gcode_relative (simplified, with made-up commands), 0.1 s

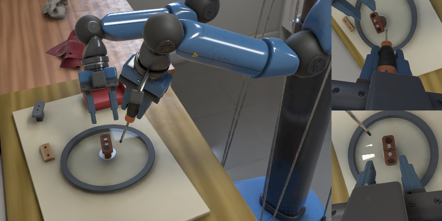R 513 -228 118, 29 52 -80, 87 -49 0, 44. L 515 -99 223, 7 -36 -93, -36 86 -37, 29. Base. Camera 972 492 801, -54 -57 -62, -72 69 -1

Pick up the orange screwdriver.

T1 G91 G1 X-0.1 Y-2.5 Z-1.9 A0.1 B0.1 C-0.5 S44.4
T2 G91 G1 X-1.2 Y-9.3 Z0.9 A3.3 B1.1 C3.8 S0.2
